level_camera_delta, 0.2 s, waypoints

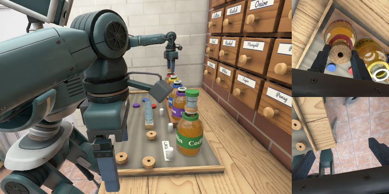R -63 209 228, 0 100 0, 0 0 -100, 110. L 158 234 1046, 1 100 1, 35 1 -94, 42. Base. Camera 443, -2 38 93, 100 5 0

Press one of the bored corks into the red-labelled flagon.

R501500501500500500500 L499520499499500501490 B500500500
